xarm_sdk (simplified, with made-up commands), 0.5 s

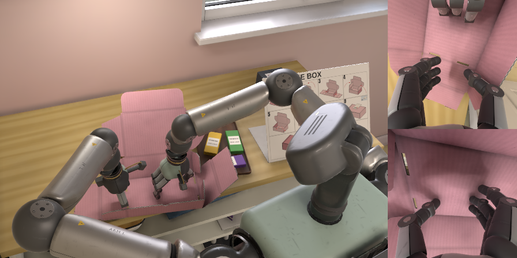R 541 89 880, 15 1 -99, 11 99 3, 58, tips 0 -34 143, 23 57 145, 0 42 147, -23 42 147. L 556 254 916, 19 -19 -96, -97 14 -22, 46, tips 0 32 145, 23 -31 147, 0 -31 146, -23 -31 146. Base. Camera -245 496 1920, 64 -39 -67, -49 -87 3
right.set_servo_cartesian([541.0, 88.7, 880.5, 178.2, 8.4, 173.2])
right.set_gripper_position(392)
right.move_thumb(0.0, -33.7, 143.1)
right.move_index(23.0, 57.1, 145.1)
right.move_middle(0.0, 42.1, 146.7)
right.move_ring(-23.0, 41.8, 146.9)
left.set_servo_cartesian([556.5, 254.1, 916.3, -167.3, -9.2, -100.5])
left.set_gripper_position(311)
left.move_thumb(0.0, 32.4, 145.0)
left.move_index(23.0, -30.8, 146.8)
left.move_middle(0.0, -31.5, 146.5)
left.move_ring(-23.0, -31.5, 146.5)
base.move(0.0, 0.0, 0.0)

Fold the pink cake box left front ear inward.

right.set_servo_cartesian([539.3, 84.3, 867.6, 179.1, 8.5, 173.6])
right.set_gripper_position(497)
right.move_thumb(0.0, -46.3, 145.3)
right.move_index(23.0, 44.9, 147.1)
right.move_middle(0.0, 45.3, 146.6)
right.move_ring(-23.0, 44.3, 147.0)
left.set_servo_cartesian([584.5, 209.3, 892.7, -161.8, -7.8, -101.4])
left.set_gripper_position(312)
left.move_thumb(0.0, 32.1, 145.2)
left.move_index(23.0, -31.1, 146.9)
left.move_middle(0.0, -30.8, 146.9)
left.move_ring(-23.0, -30.8, 146.9)
